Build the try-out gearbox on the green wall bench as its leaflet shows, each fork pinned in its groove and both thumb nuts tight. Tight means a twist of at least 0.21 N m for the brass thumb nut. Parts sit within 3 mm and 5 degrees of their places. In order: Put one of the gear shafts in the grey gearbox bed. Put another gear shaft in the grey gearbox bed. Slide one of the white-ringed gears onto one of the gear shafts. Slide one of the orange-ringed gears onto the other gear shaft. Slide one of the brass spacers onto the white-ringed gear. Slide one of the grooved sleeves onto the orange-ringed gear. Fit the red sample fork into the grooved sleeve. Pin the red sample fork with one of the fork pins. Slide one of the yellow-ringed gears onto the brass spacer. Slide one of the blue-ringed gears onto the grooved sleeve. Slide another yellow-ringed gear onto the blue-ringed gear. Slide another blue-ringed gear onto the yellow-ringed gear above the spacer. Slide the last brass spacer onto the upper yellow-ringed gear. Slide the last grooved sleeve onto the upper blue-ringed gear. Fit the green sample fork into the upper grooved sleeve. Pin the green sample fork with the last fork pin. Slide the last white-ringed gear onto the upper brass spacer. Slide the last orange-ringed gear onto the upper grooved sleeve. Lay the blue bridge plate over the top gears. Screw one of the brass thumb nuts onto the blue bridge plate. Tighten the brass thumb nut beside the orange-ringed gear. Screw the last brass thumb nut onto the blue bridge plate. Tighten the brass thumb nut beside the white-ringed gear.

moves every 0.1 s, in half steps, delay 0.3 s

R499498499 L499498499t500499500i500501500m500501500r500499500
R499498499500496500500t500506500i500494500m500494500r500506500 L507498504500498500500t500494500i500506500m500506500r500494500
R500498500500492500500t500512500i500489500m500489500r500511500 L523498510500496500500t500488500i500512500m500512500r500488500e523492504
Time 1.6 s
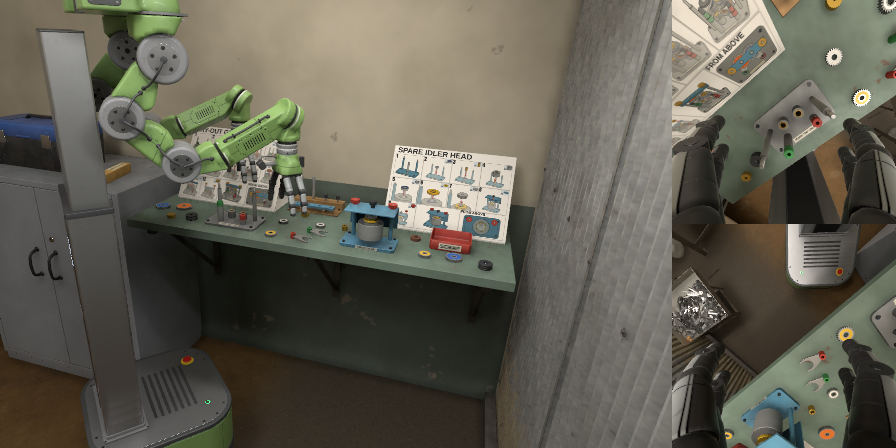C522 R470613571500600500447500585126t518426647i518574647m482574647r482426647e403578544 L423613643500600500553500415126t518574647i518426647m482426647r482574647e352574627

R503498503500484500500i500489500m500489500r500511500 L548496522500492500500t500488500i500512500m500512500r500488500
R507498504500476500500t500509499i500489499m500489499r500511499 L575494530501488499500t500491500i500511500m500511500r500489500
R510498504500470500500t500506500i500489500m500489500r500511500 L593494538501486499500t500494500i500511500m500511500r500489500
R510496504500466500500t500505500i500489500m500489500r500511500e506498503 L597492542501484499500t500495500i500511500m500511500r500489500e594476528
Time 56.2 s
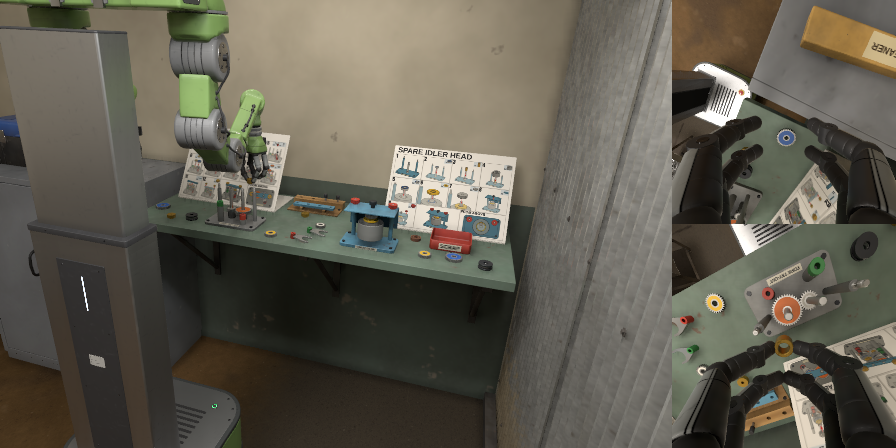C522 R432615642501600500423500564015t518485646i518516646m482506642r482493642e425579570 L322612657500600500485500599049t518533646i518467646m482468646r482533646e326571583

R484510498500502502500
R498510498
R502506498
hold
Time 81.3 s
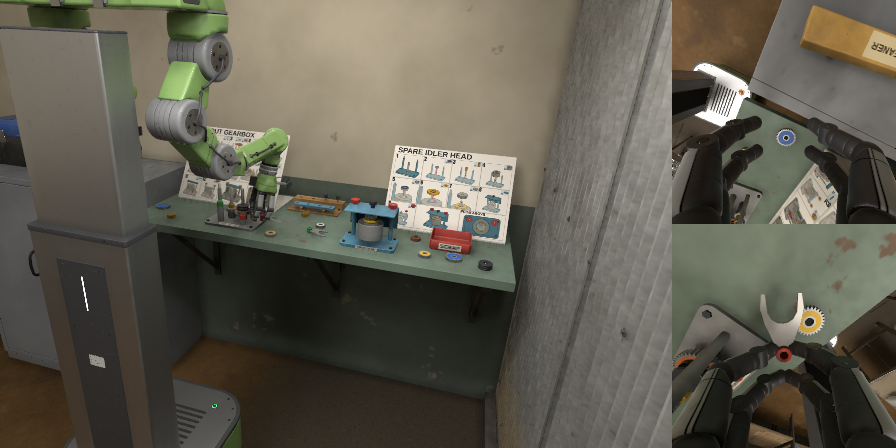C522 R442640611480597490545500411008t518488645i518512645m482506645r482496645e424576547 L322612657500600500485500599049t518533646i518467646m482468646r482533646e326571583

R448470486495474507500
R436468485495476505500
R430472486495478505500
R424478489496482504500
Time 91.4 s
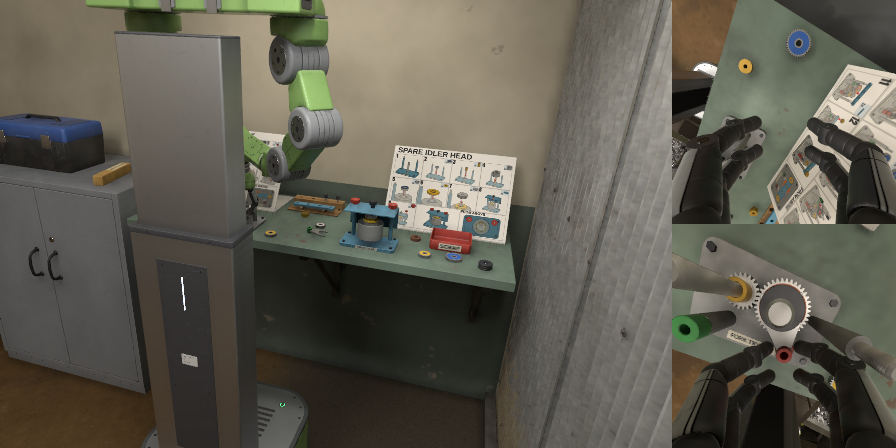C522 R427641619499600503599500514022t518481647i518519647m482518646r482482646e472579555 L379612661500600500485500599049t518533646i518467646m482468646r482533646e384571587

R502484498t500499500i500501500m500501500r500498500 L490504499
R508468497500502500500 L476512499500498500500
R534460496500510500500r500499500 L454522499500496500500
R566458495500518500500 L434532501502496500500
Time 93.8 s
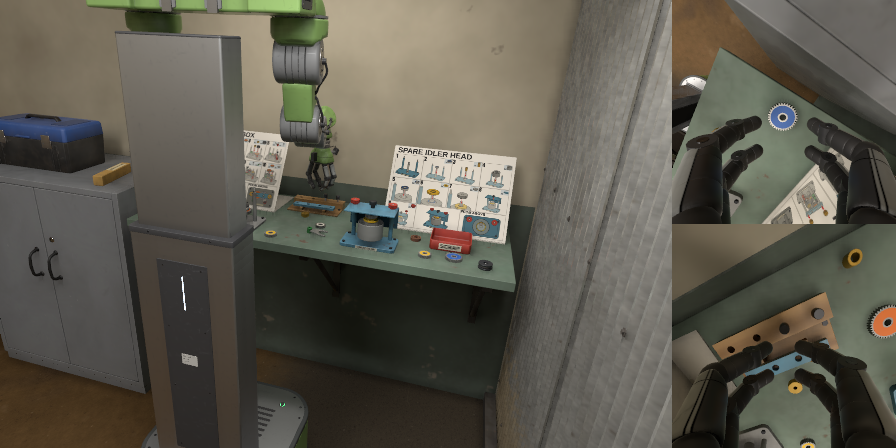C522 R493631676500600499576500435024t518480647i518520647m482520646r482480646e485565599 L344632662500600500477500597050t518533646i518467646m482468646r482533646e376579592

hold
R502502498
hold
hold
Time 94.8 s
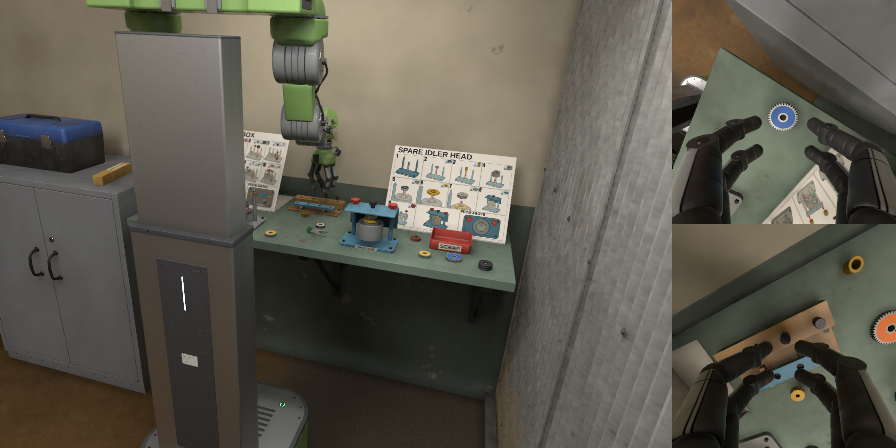C522 R494633678500600500575500434024t518480647i518520647m482520646r482480646e485564601 L344632662500600500477500597050t518533646i518467646m482468646r482533646e376579592

L504498498
hold
hold
R502508496
R502520496
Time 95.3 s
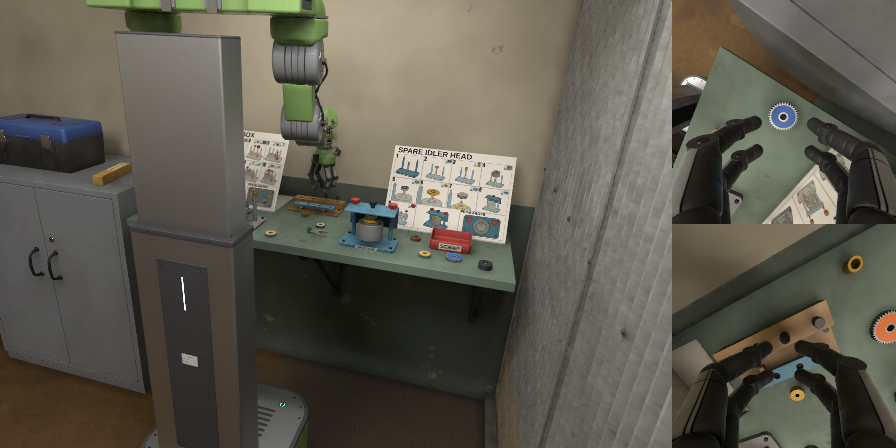C522 R494633678500600500575500434024t518480647i518520647m482520646r482480646e485565601 L344632662500600500477500597050t518533646i518467646m482468646r482533646e376579592

R503528494
R504530496
R502526496
R502514498502502500500t500503500i500497500m500498500r500502500
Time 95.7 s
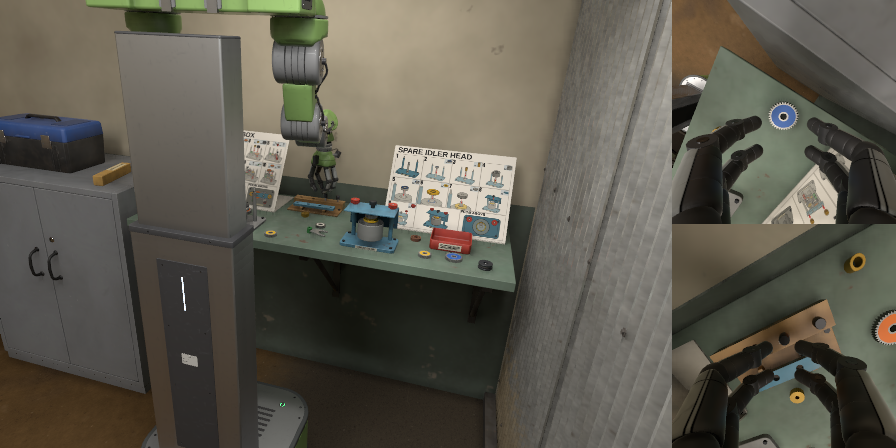C522 R494636677500600500575500434024t518480647i518520647m482520646r482480646e486566601 L344632662500600500477500597050t518533646i518467646m482468646r482533646e376579592

R500506498t500505500i500495500m500496500r500504500
Rt500505500m500496500r500504500
Rt500505500i500495500m500496500r500504500
R502500498t500505500i500495500m500496500r500504500
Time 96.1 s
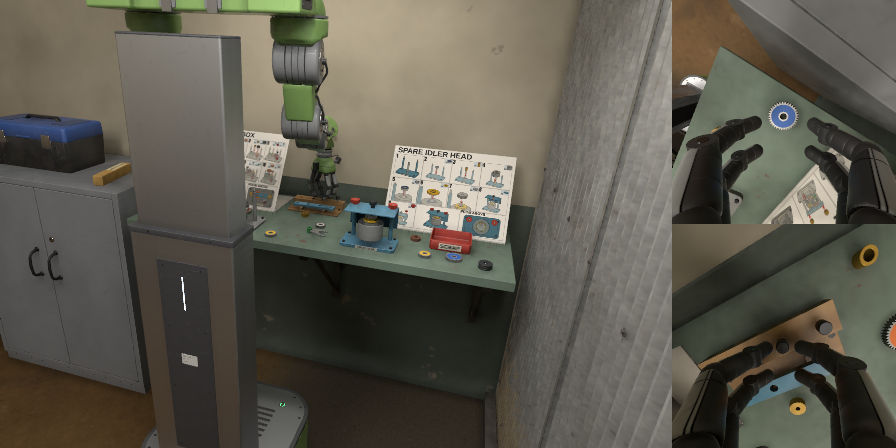C522 R494641677500600500575500434023t518481647i518520647m482520646r482480646e486567601 L344632662500600500477500597050t518533646i518467646m482468646r482533646e376579592

Rm500496500r500504500
Rt500501499i500498499m500498500r500502500
Rt500505498i500492497m500495498r500505498
Rt500510496i500486494m500490495r500510495
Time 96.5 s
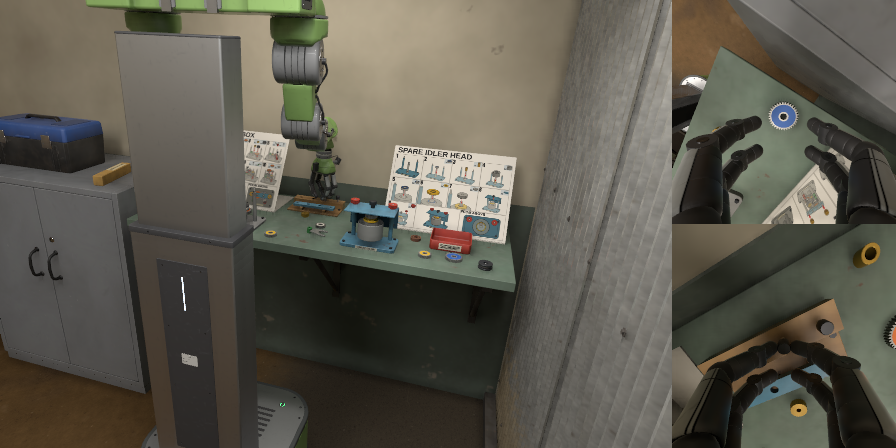C522 R494641677500600500575500433012t518486647i518515647m482515646r482485646e486567601 L344632662500600500477500597050t518533646i518467646m482468646r482533646e376579592

Rt500513494i500482492m500486493r500514493
Rt500512495m500489495r500511495
R502496498t500512495
R502490498
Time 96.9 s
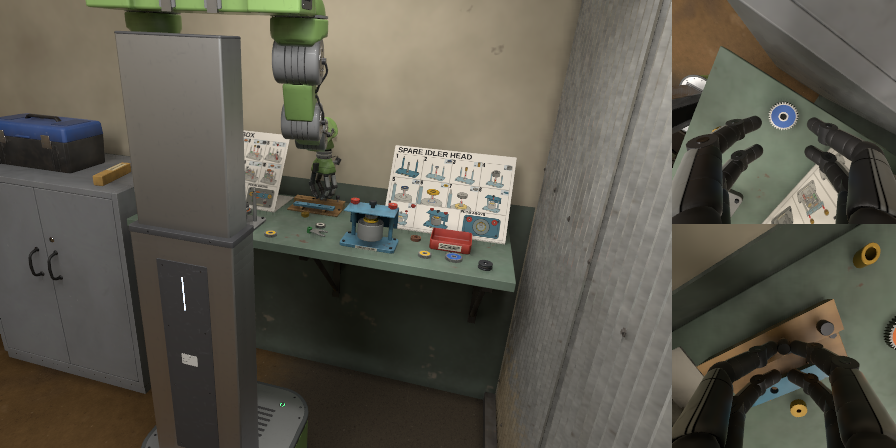C522 R494641677500600500575500433010t518487647i518514647m482507644r482493644e486567601 L344632662500600500477500597050t518533646i518467646m482468646r482533646e376579592

R502480496
R500462496
R495446492
R476448468
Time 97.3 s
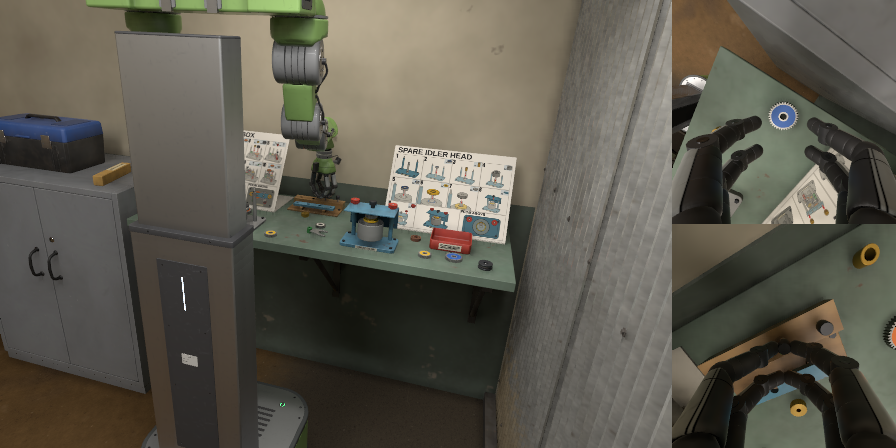C522 R494640677500600500575500433010t518488646i518513646m482506643r482494643e486567600 L344632662500600500477500597050t518533646i518467646m482468646r482533646e376579592

R453458441
R439470424
R435474419
R433478419
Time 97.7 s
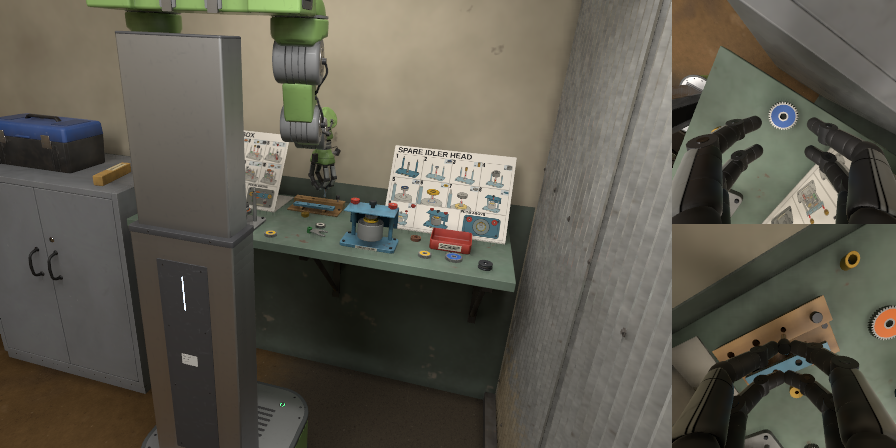C522 R491630673500600501575501433010t518488646i518513646m482506643r482494643e483568593 L345632662500600500477500597050t518533646i518467646m482468646r482533646e376579592

R433480419
R433480419
R433478419e485494439 Le500502502
R433478419
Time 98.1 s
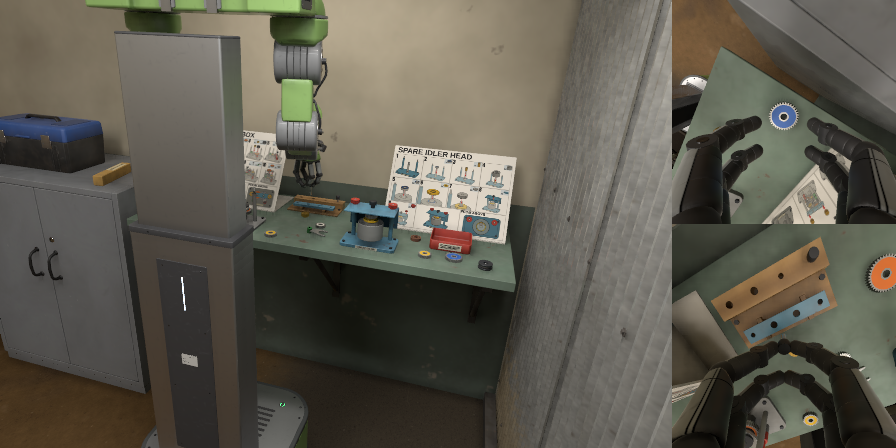C522 R478625658500600502575501433009t518488646i518513646m482506643r482494643e479571580 L344632662500600500476500597050t518533646i518467646m482468646r482533646e376579592

R432478417
R430480417
R429480421
R422486432
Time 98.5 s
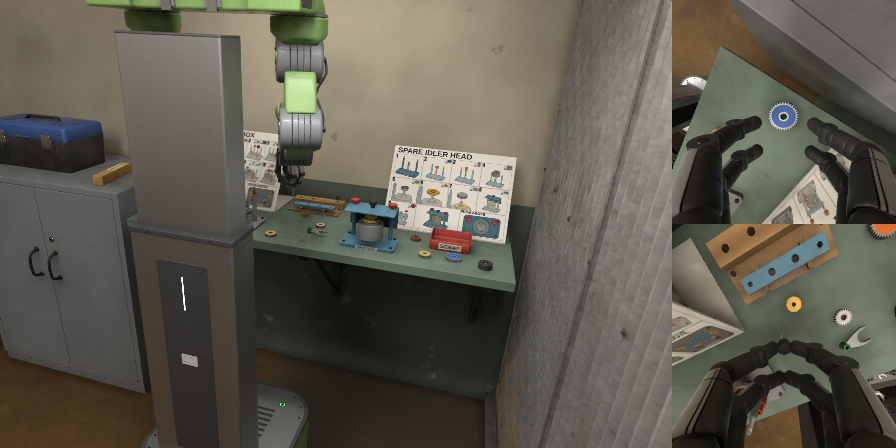C522 R461619639500600501575501433009t518488646i518513646m482506643r482494643e476571562 L344632662500600500477500597050t518533646i518467646m482468646r482533646e376579592

R411492444
R403502461
R403512479
R420528487
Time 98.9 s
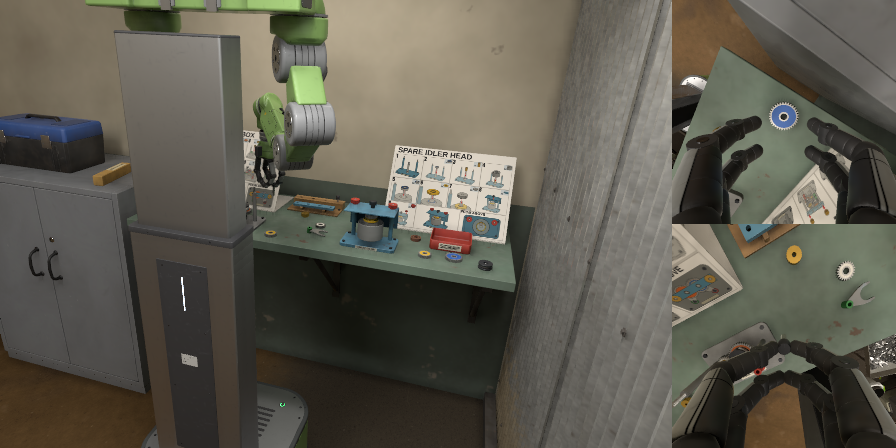C522 R445616624500600501575501433009t518488646i518513646m482506643r482494643e475571555 L344632662500600500477500597050t518533646i518467646m482468646r482533646e376579592

R447538492
R473534495
R491524495
R500514496
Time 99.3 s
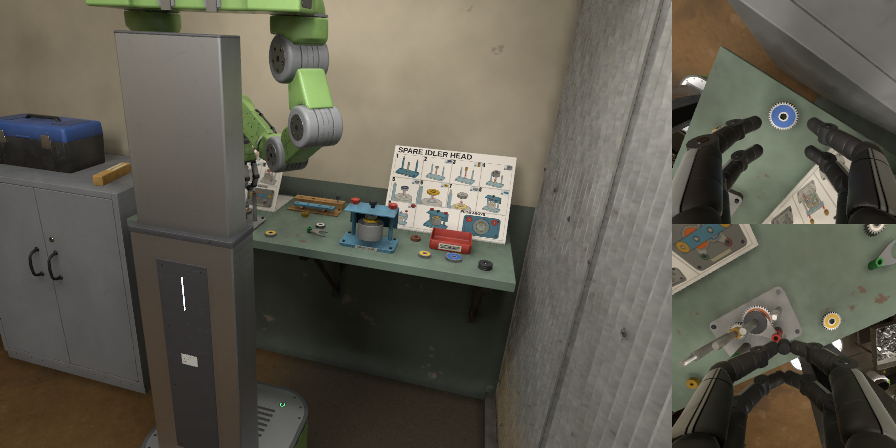C522 R428619620501600500575500433009t518488646i518513646m482506643r482494643e470573558 L344632662500600500477500597050t518533646i518467646m482468646r482533646e376579592

R502506498
hold
hold
hold
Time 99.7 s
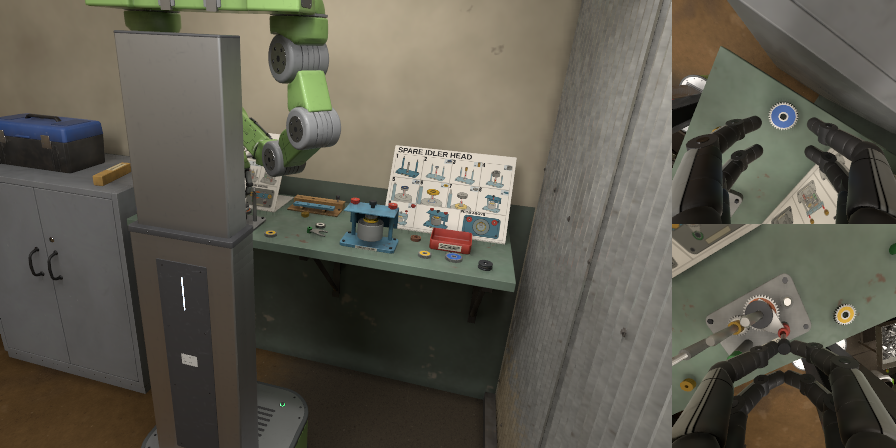C522 R424624619500600500575500433009t518488646i518513646m482506643r482494643e469576558 L345632662500600500477500597050t518533646i518467646m482468646r482533646e376579592

hold
hold
R502504498500500498500
R500508498498500496500
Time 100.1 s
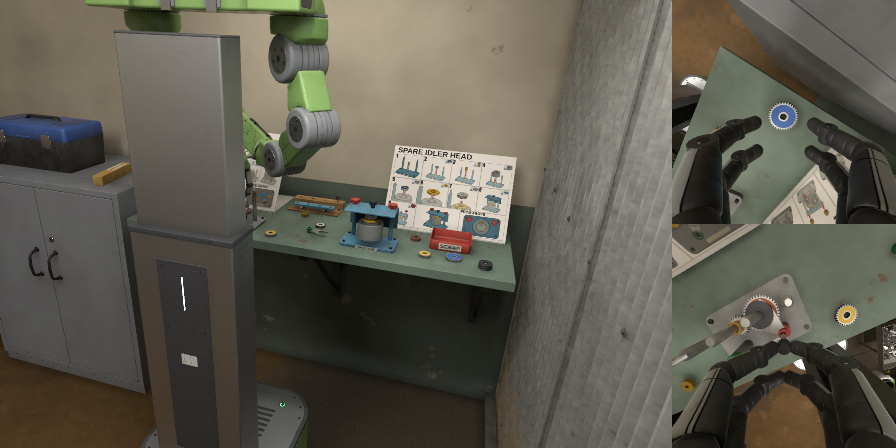C522 R424625619500600500575500433009t518488646i518513646m482506643r482494643e469576558 L344632662500600500477500597050t518533646i518467646m482468646r482533646e376579592

R498510498
R500510498
R502510498
R502506498
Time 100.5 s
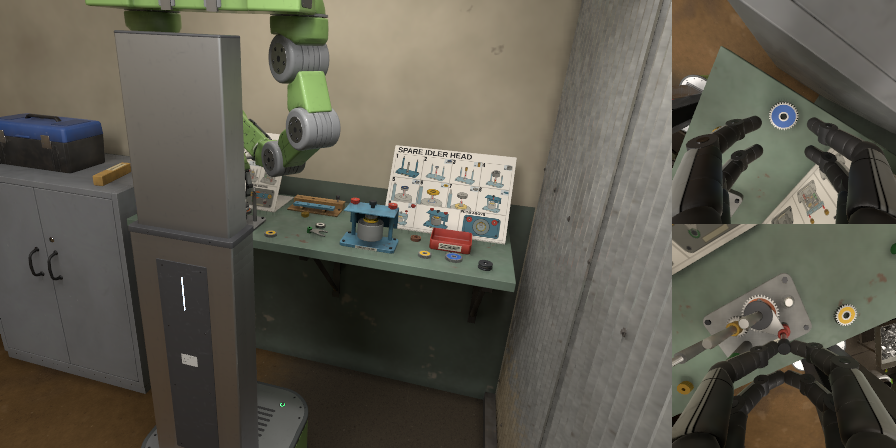C522 R424626620501600499575498433009t518488646i518513646m482506643r482494643e469576559 L344632662500600500477500597050t518533646i518467646m482468646r482533646e376579592

R502504498
hold
hold
hold
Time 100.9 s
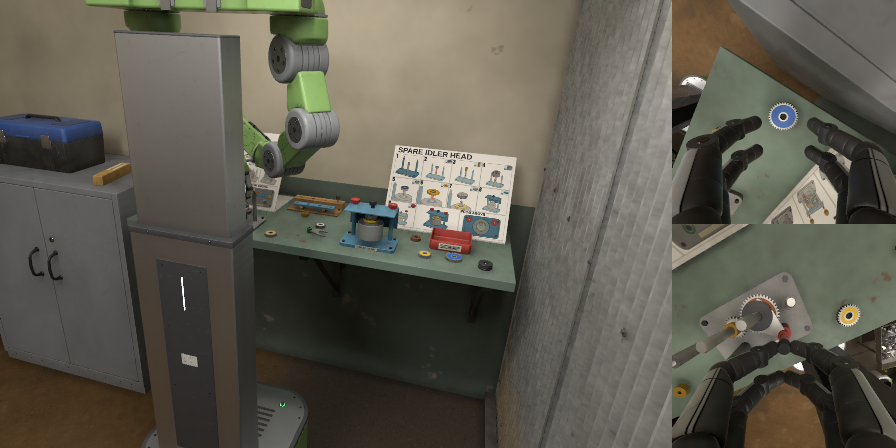C522 R424628620502600499575498433009t518488646i518513646m482506643r482494643e469577559 L344632662500600500477500597050t518533646i518467646m482468646r482533646e376579592

R502506498
R502512498
R500516498
R500520496
R502520496
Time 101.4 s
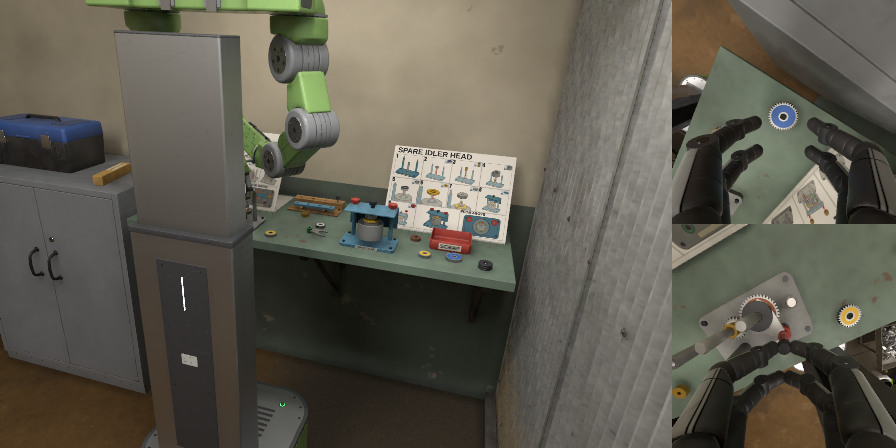C522 R424629620502600499575498434009t518488646i518513646m482506643r482494643e469578559 L344632662500600500477500597050t518533646i518467646m482468646r482533646e376579592

R502518498
R504522496
R504516498t500509497i500487496m500494498r500506498
R504510500t500502499i500496499m500498499r500502499
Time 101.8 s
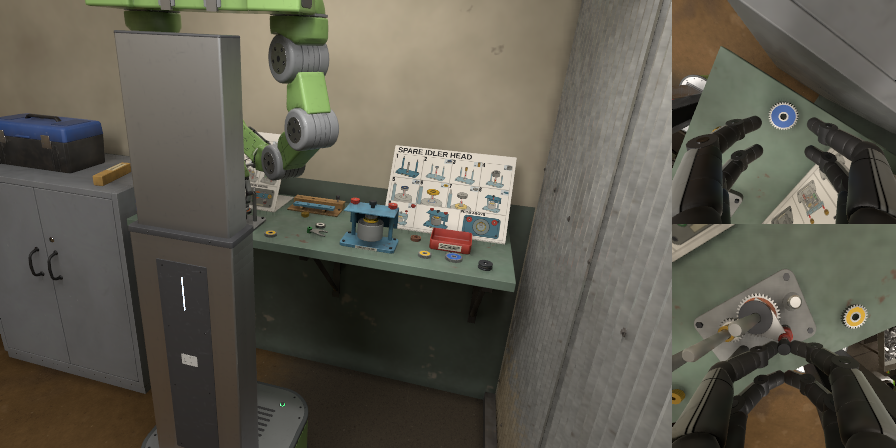C522 R423633620502600499575498433009t518488646i518513646m482506643r482494643e469579559 L344632662500600500477500597050t518533646i518467646m482468646r482533646e376579592

Rt500490502i500510502m500505501r500495501
Rt500488502i500512502m500510502r500491502
Rr500491503
Rm500507502r500493502
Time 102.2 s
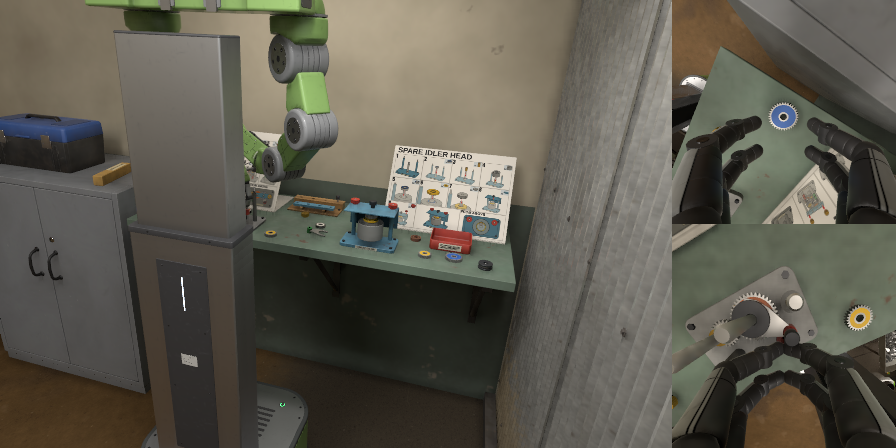C522 R424636620502600499575498433000t518493645i518506644m482506643r482494643e469580559 L344632662500600500477500597050t518533646i518467646m482468646r482533646e376579592

Rm500504501r500496501
Rm500503501r500497501
hold
hold
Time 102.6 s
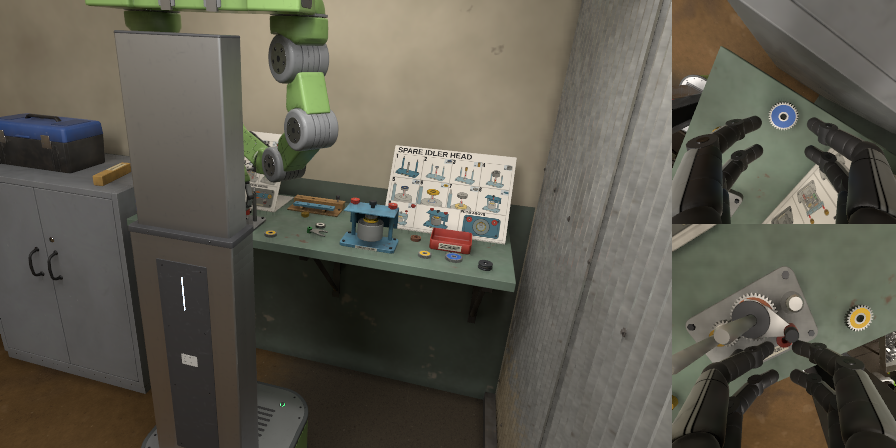C522 R424636619502600499575498433020t518482647i518517646m482515645r482485646e469580559 L344632662500600500477500597050t518533646i518467646m482468646r482533646e376579592

Rr500499500
Rt500499500i500502501m500502501r500498500
R500486496502500502500r500498500
R502476496502498502500i500502500r500498500
R506478497500490502500i500501500m500501500
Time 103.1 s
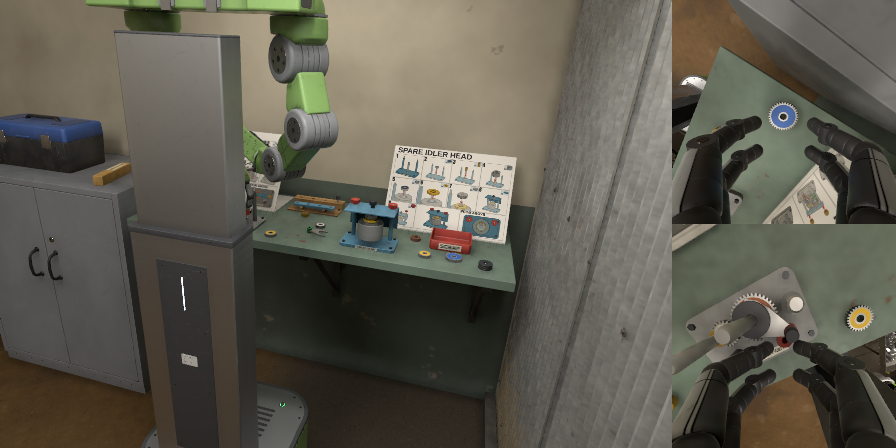C522 R424636620502600499575498433021t518481647i518518646m482518646r482482647e469580559 L344632662500600500477500597050t518533646i518467646m482468646r482533646e376579592

R510488497500480500500
R512492499500470500500
R514494498500466500500
R516496498500464500500
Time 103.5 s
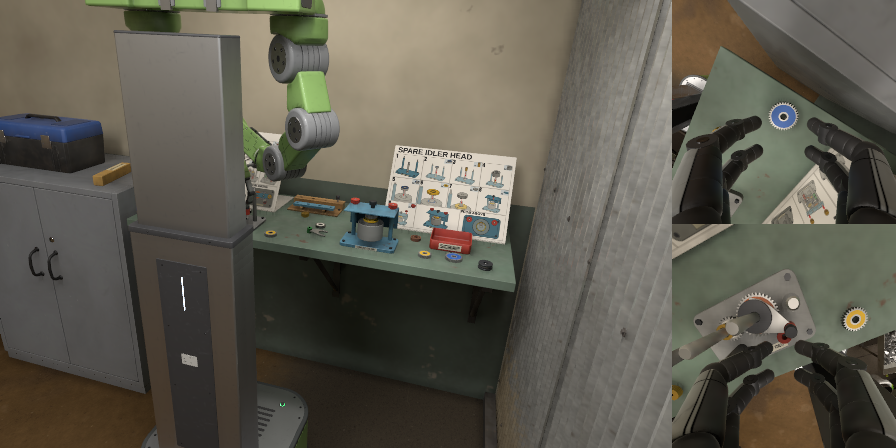C522 R424632619500600500580500439023t518481647i518520647m482519647r482480647e470579558 L344632662500600500477500597050t518533646i518467646m482468646r482533646e376579592

R516496498500464500500
R516496498500466500500
R514494500500466500500
R514496500500470500500
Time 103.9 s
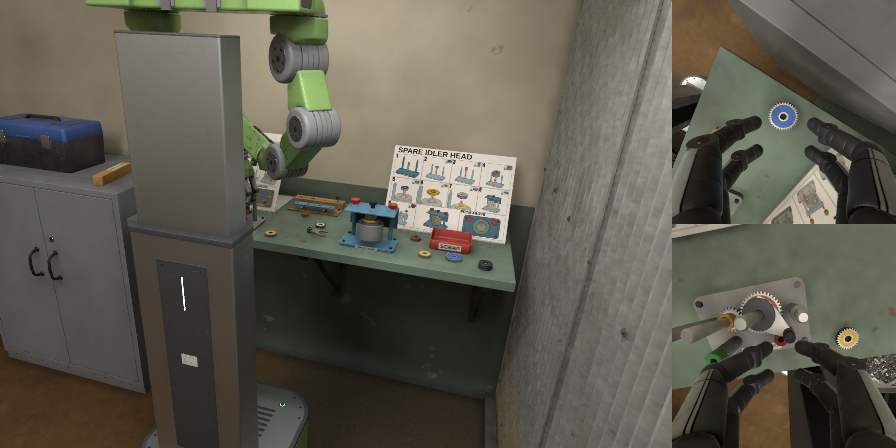C522 R427631619500600500593500463023t518481647i518520647m482520647r482480647e471577557 L344632662500600500477500597050t518533646i518467646m482468646r482533646e376579592

R512498499500476500500
R508498497500484500500
R504498498500492500500
hold
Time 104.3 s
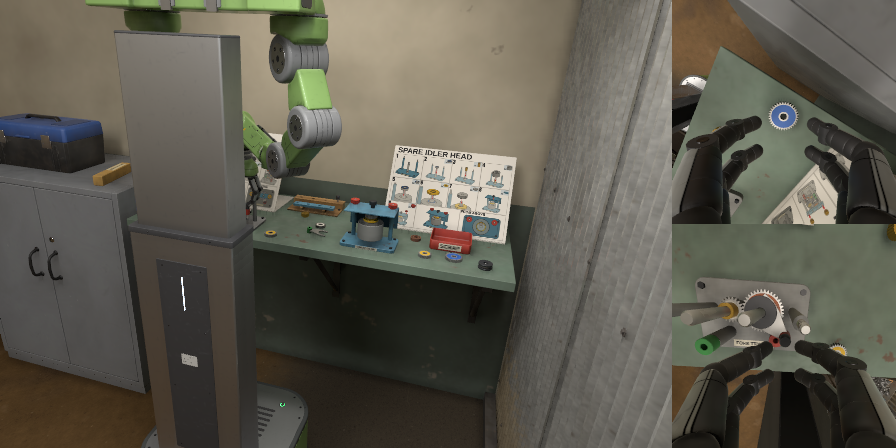C522 R430630620500600500599500485023t518481647i518520647m482520647r482480647e472576556 L344632662500600500477500597050t518533646i518467646m482468646r482533646e376579592

R502498498500498500500
hold
hold
hold
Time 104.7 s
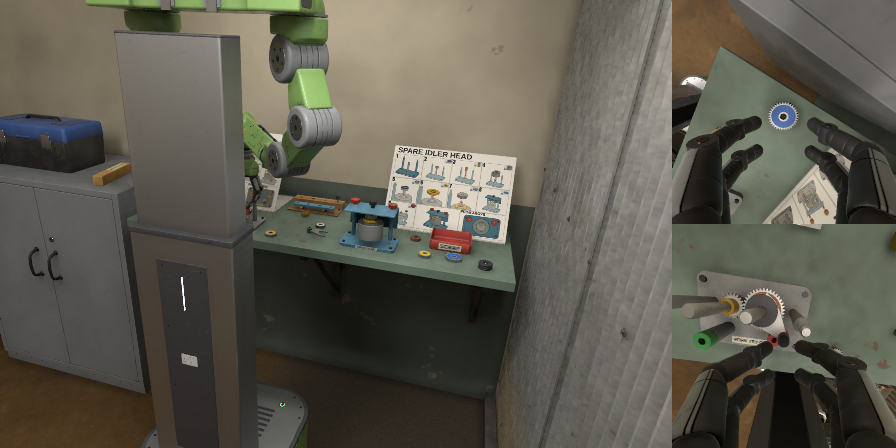C522 R430630620500600500599500488023t518481647i518520647m482520647r482480647e472576556 L344632662500600500477500597050t518533646i518467646m482468646r482533646e376579592

R504512498
R504522496
R502522496
R502518498502498500500t500503500i500497500m500497500r500503500
R502512498t500505500i500495500m500495500r500505500
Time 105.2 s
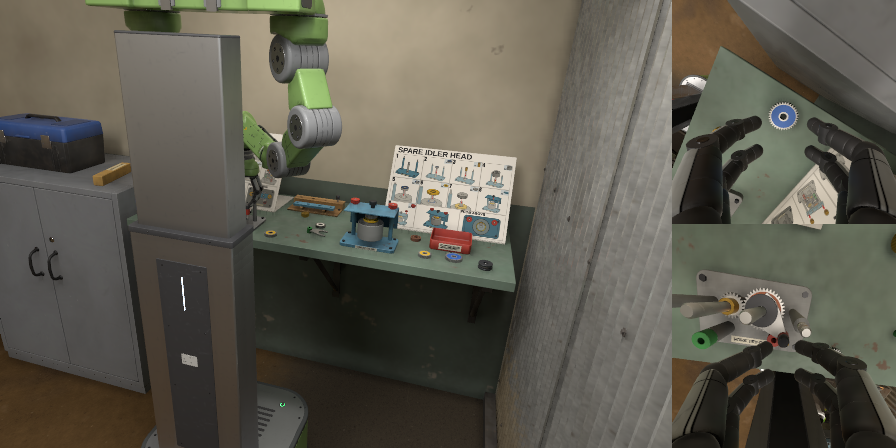C522 R431632620500600499599500489023t518481647i518520647m482520647r482480647e472577555 L344632662500600500477500597050t518533646i518467646m482468646r482533646e376579592

R502504498t500505500i500495500m500495500
Rt500505500i500495500m500495500r500505500
R502500498t501501500i500495500m500495500r500505500
Rt501502499i500497499m500497499r500502499
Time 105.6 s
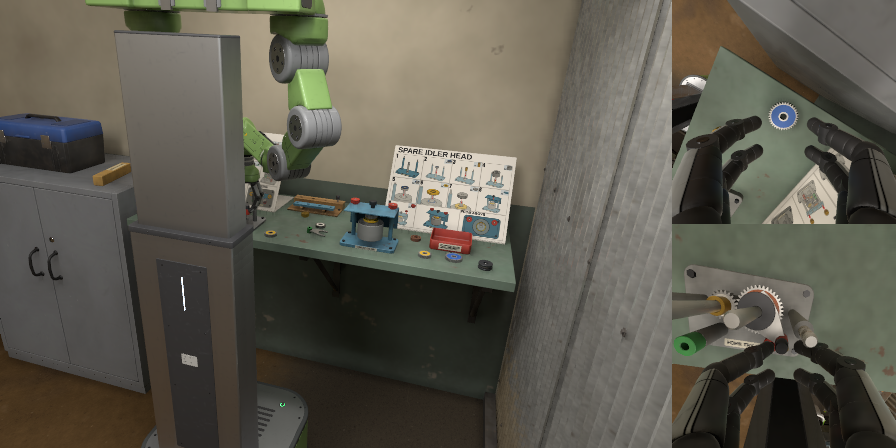C522 R431635620501600500599499490017t518484647i518517647m482517647r482483647e473578555 L344632662500600500477500597050t518533646i518467646m482468646r482533646e376579592

Rt500506498i500492497m500493497r500507497
Rt500507497i500492496m500493496r500507496
hold
Rt500508497i500490496m500495498r500505498
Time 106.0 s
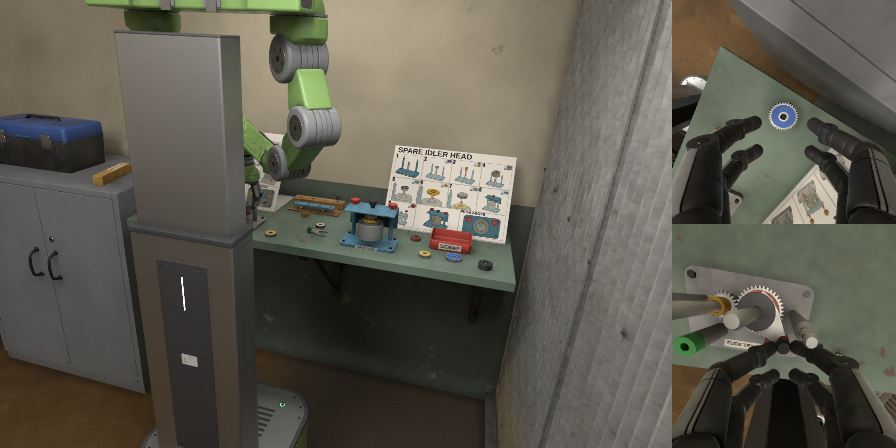C522 R431635620500600500599500490013t519485647i518514647m482512647r482487647e473578555 L344632662500600500477500597050t518533646i518467646m482468646r482533646e376579592

hold
Ri500489496m500496499
R500492498r500504499
R500484498
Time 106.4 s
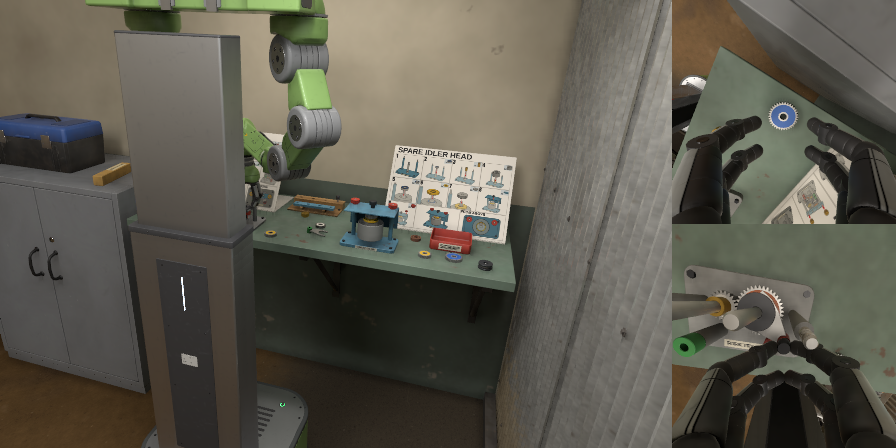C522 R431635620500600500599500490011t518487646i518514646m482507643r482493643e473578555 L344632662500600500477500597050t518533646i518467646m482468646r482533646e376579592

R500480496t500508497i500488496m500496499
R500480496m500495498r500505498
R497486494i501488495
R491492493t500509497i501487495
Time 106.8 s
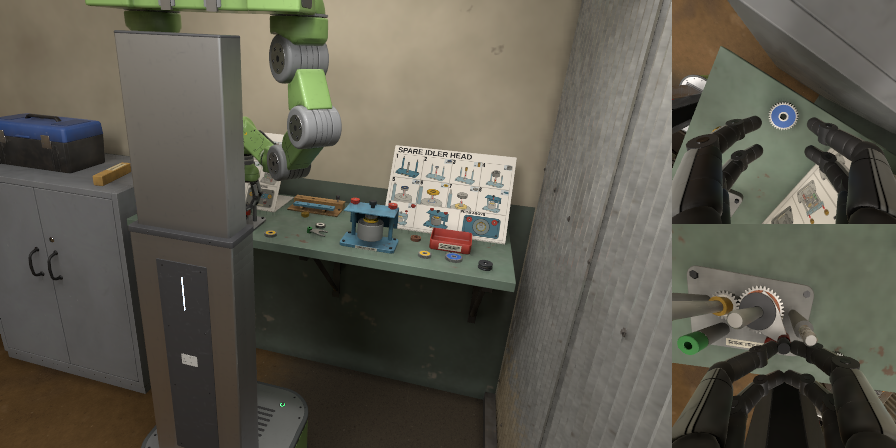C522 R431633620500600500599500490010t518487646i518514646m482506644r482493644e473577555 L344632662500600500477500597050t518533646i518467646m482468646r482533646e376579592

R489498491i501487495m500494498
R489498491t500509496i501487495m500494497r500506497
R489500493t500510496i501485494m500493497r500507497
R489500495t500509496i501483493m500492496r500509496
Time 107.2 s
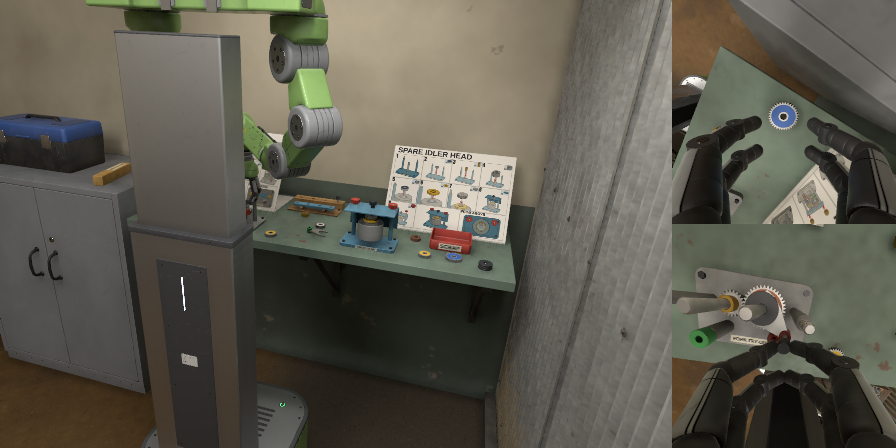C522 R429631619501600500599499490010t518487647i518513646m482506644r482493644e472577555 L344632662500600500477500597050t518533646i518467646m482468646r482533646e376579592

R491500495i501481493
R491500495t500506497i501481492
Ri501481492
Rt500504498i501481492r500507497
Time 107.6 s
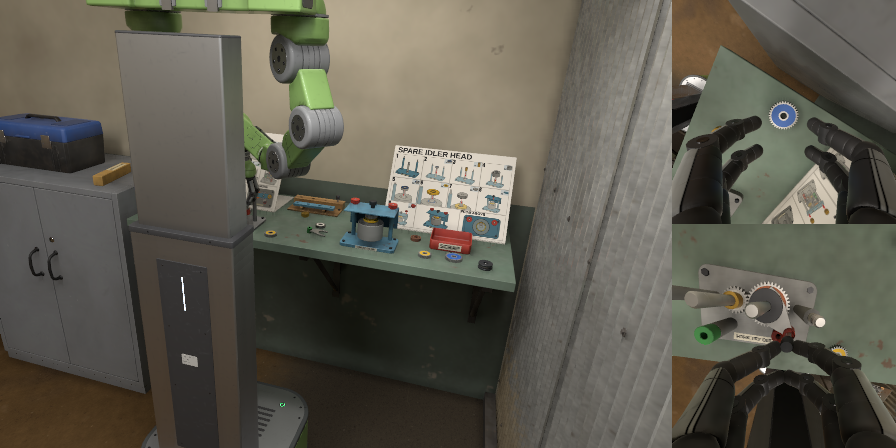C522 R428631618501600500599499489009t519491645i518516647m482506644r482494644e472577555 L345632662500600500477500597050t518533646i518467646m482468646r482533646e376579592

Rt500503499i500490497m500493497r500506498
R498498502t500504499i500491497r500507497
Rm500492497r500508497
Rm500493497r500507497
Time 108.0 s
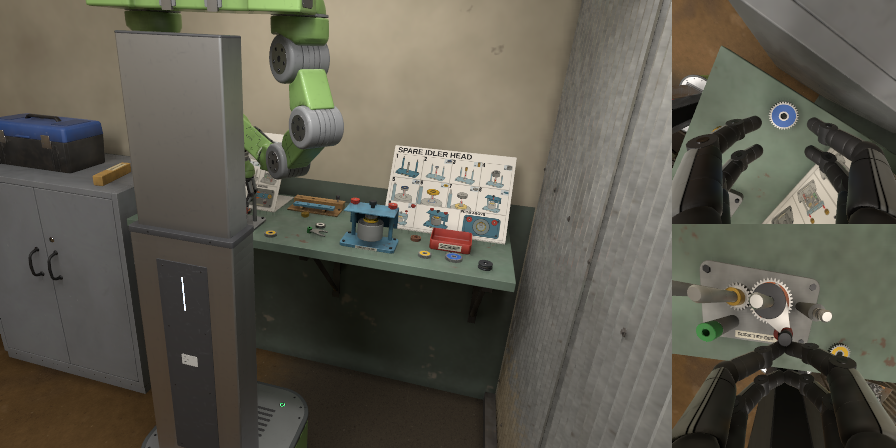C522 R427631617501600500599499489000t518494644i518507644m482506644r482494644e472577555 L344632662500600500476500597050t518533646i518467646m482468646r482533646e376579592

Rt500503499i500492497m500494498r500506498
Rt500498500i500497499m500499499r500501499
R500500500t500490501i500507501m500509501r500492501
R502500500t500485502i500513502m500515502r500486502
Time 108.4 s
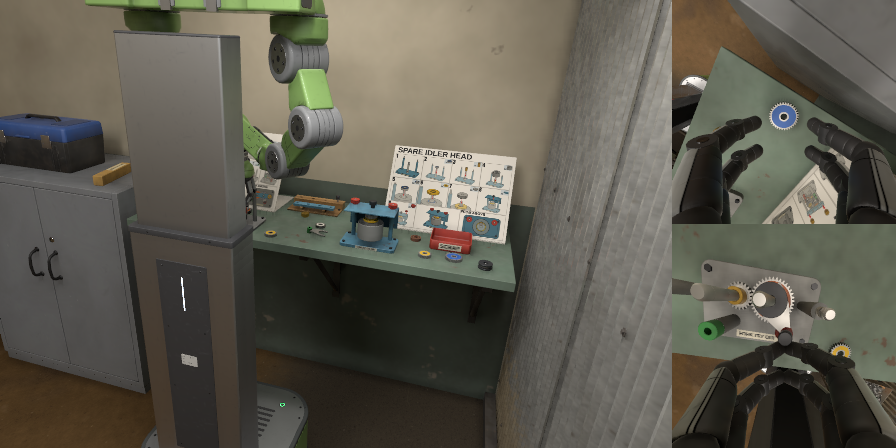C522 R427631617500600500599499489000t518495644i518507644m482506644r482494644e472577555 L344632662500600500477500597050t518533646i518467646m482468646r482533646e376579592

R504500502t500487502i500514502m500514502r500486502
R508498499i500512502
R508498497i500508501
Rt500499500i500502500
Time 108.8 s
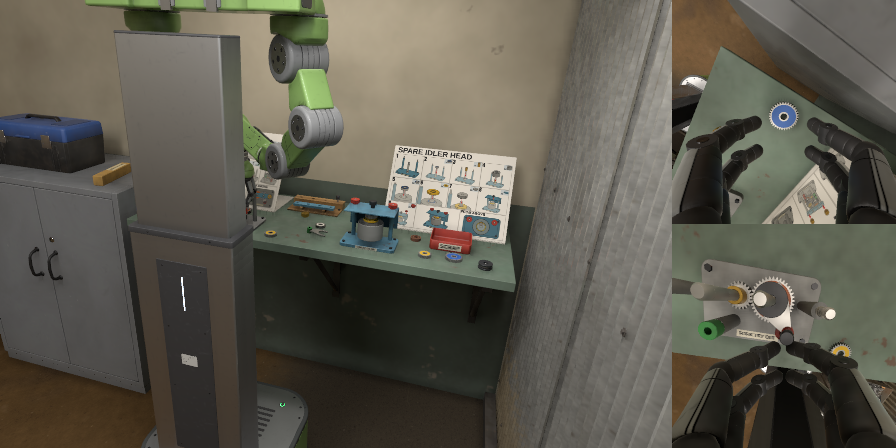C522 R427631617500600500599500490016t518484646i518516646m482515645r482485645e472577555 L344632662500600500477500597050t518533646i518467646m482468646r482533646e376579592

Ri500499499
hold
Ri500498500
hold
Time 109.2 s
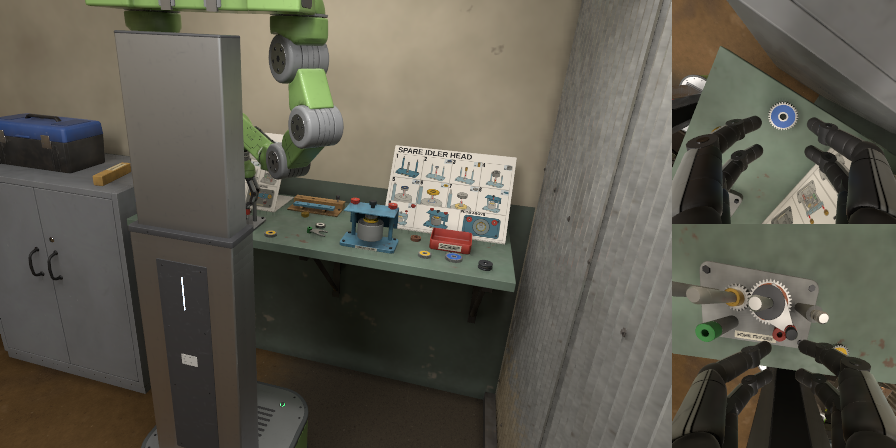C522 R428631617500600500599500490029t518479647i518524647m482521646r482479646e472577555 L344632662500600500477500597050t518533646i518467646m482468646r482533646e376579592

hold
R504500500500496500500
R508498501500488500500t500505499i500493498m500493499r500506499
R513498505500478500500t500502500i500498500m500499500r500501500
R517500506500472500500t500504499i500494499m500495499r500505499
